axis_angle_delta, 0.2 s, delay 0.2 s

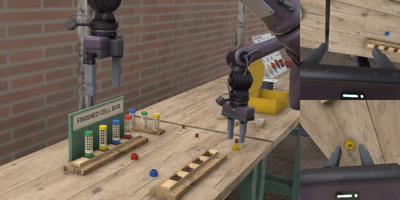R 347 -320 46, 0 0 -100, 89 -45 0, 41. L 539 279 322, 0 0 -100, 0 -100 0, 110. Base. Camera 0 1202 549, 40 -89 -24, -91 -42 2

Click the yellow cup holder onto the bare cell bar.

right position: 0.0 0.0 -2.7
left position: 0.0 0.0 0.0
base: 0.0 0.0 0.0
